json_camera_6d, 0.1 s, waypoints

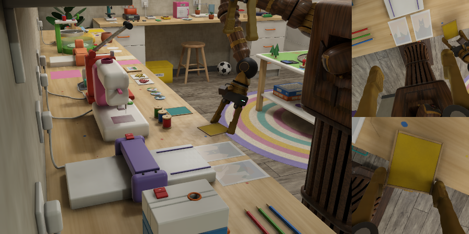R 163 28 1220, -36 92 16, -49 -33 80, 80. L 156 -209 866, -1 93 38, -34 -35 87, 100. Camera 497, 1 -93 -38
{"right": {"position": [0.163, 0.028, 1.220], "rotation": [-0.791, -0.215, -0.573, -0.493, -0.333, 0.804], "gripper": 0.080}, "left": {"position": [0.156, -0.209, 0.866], "rotation": [-0.940, 0.123, -0.319, -0.342, -0.355, 0.870], "gripper": 0.100}}

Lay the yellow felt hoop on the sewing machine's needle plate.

{"right": {"position": [0.162, 0.015, 1.215], "rotation": [-0.792, -0.219, -0.570, -0.486, -0.338, 0.806], "gripper": 0.074}, "left": {"position": [0.156, -0.209, 0.866], "rotation": [-0.940, 0.122, -0.319, -0.342, -0.356, 0.870], "gripper": 0.100}}
